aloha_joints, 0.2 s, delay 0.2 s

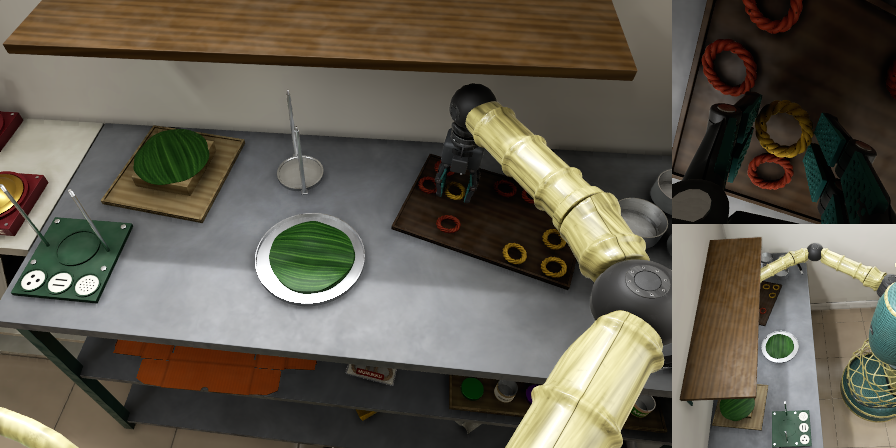R joints 98 38 75 67 -80 -83 40, 940 -328 62, 1 1 -100, -22 -97 -1, 50. Torso joints 516. Base. Camera 106 -189 958, 61 10 -78, 12 -99 -4
[1.717, 0.670, 1.317, 1.172, -1.402, -1.453, 0.703, 0.45, 0.516, 0.000, 0.000, 0.000]

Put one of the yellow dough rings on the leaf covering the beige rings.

[1.727, 0.645, 1.328, 1.320, -1.415, -1.447, 0.875, 0.44, 0.517, 0.000, 0.000, 0.000]
